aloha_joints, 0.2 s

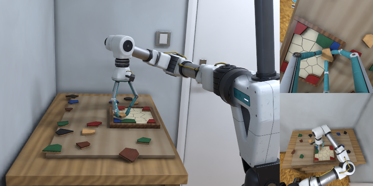R joints 94 75 -66 107 -86 108 -145, 471 -363 53, 0 1 -100, 100 -5 0, 36, tips 0 -24 199, 22 13 199, -21 12 199. Torso joints 213. Base. Camera 546 906 476, -12 -96 -25, -99 11 4
[1.636, 1.317, -1.144, 1.873, -1.505, 1.878, -2.535, 0.21, 0.000, -0.024, 0.199, 0.022, 0.013, 0.199, -0.021, 0.012, 0.199, 0.213, 0.000, 0.000, 0.000]

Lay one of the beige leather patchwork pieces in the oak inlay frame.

[1.628, 1.323, -1.146, 1.881, -1.507, 1.869, -2.533, 0.13, 0.000, -0.021, 0.198, 0.017, 0.009, 0.197, -0.017, 0.010, 0.198, 0.213, 0.000, 0.000, 0.000]
